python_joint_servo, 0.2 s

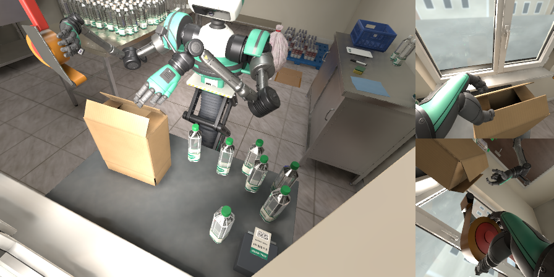R joints 29 50 19 101 102 -61 -124, 561 -383 489, 100 4 0, -4 100 -1, 96, tips 3 -13 121, 22 108 122, 4 106 123, -14 101 121, -29 91 108. L joints 77 24 -50 104 47 -82 80, 547 -39 407, 13 -57 -81, -99 -11 -8, 47, tips 15 -16 124, 24 -78 125, 7 -78 125, -10 -40 66, -21 -39 60. Torso joints 292. Base. Camera 974 341 792, -66 -23 -72, -40 91 8
right.servo_j([0.512, 0.870, 0.336, 1.762, 1.784, -1.062, -2.165])
right.gripper.move(0.096)
right.move_thumb(0.003, -0.013, 0.121)
right.move_index(0.022, 0.108, 0.122)
right.move_middle(0.004, 0.106, 0.123)
right.move_ring(-0.014, 0.101, 0.121)
right.move_little(-0.029, 0.091, 0.108)
left.servo_j([1.339, 0.421, -0.871, 1.814, 0.824, -1.427, 1.394])
left.gripper.move(0.047)
left.move_thumb(0.015, -0.016, 0.124)
left.move_index(0.024, -0.078, 0.125)
left.move_middle(0.007, -0.078, 0.125)
left.move_ring(-0.010, -0.040, 0.066)
left.move_little(-0.021, -0.039, 0.060)
torso.move(0.292)
base.move(0.000, 0.000, 0.000)

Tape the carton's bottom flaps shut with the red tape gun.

right.servo_j([0.399, 0.787, 0.384, 1.782, 1.776, -1.053, -2.264])
right.gripper.move(0.089)
right.move_thumb(-0.003, 0.022, 0.123)
right.move_index(0.020, 0.098, 0.124)
right.move_middle(0.003, 0.094, 0.123)
right.move_ring(-0.012, 0.087, 0.122)
right.move_little(-0.026, 0.080, 0.110)
left.servo_j([1.338, 0.422, -0.870, 1.817, 0.824, -1.428, 1.395])
left.move_index(0.024, -0.077, 0.125)
